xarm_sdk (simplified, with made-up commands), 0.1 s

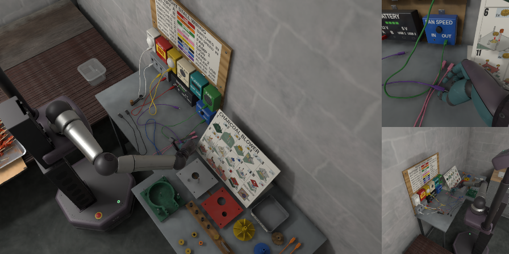R 514 -338 25, 5 61 -79, 100 -8 0, 10, tips 15 29 125, 15 65 125, 7 43 74, -10 41 66, -21 39 59. Base. Camera 27 -1000 1634, 32 39 -87, 79 -61 1
arm.set_servo_cartesian([513.7, -337.8, 25.2, -179.9, -38.1, 85.5])
arm.set_gripper_position(93)
arm.move_thumb(14.6, 28.8, 124.7)
arm.move_index(15.3, 65.2, 125.4)
arm.move_middle(6.6, 43.3, 74.1)
arm.move_ring(-9.7, 40.5, 65.7)
arm.move_little(-21.3, 39.2, 59.5)
base.move(0.0, 0.0, 0.0)

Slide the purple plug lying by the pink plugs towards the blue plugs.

arm.set_servo_cartesian([514.3, -328.4, 13.3, -179.9, -38.1, 85.7])
arm.move_thumb(14.7, 28.6, 124.2)
arm.move_index(14.7, 65.4, 125.1)
arm.move_middle(6.5, 43.5, 73.6)
arm.move_ring(-9.8, 39.9, 65.6)
arm.move_little(-21.0, 39.1, 59.5)
base.move(0.2, 0.0, 0.0)
